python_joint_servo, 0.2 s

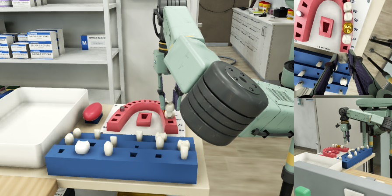R joints -35 106 61 124 60 103 -7, 513 -177 99, 0 1 -100, -100 0 0, 27. Torso joints 619. Base. Camera 684 502 402, -14 -91 -38, -99 16 -1
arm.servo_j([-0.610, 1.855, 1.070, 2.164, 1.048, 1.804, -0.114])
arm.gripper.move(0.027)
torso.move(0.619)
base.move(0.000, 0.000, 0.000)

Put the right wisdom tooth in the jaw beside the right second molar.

arm.servo_j([-0.591, 1.858, 1.103, 2.189, 1.059, 1.760, -0.018])
arm.gripper.move(0.019)
torso.move(0.618)
